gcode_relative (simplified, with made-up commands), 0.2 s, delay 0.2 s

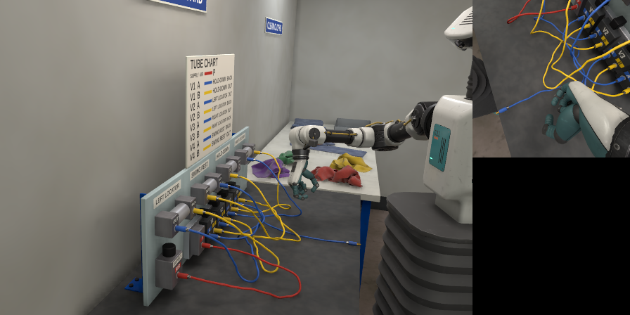R 309 -400 983, -60 9 -79, 75 39 -53, 10, tips 18 29 106, 18 65 107, 6 43 74, -10 40 66, -21 39 60. Base. Camera 596 1033 1510, -1 -96 -26, -100 0 3

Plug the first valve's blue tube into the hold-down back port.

G91 G1 X-22.3 Y19.4 Z-14.9 A6.0 B-2.6 C10.9 S10.1
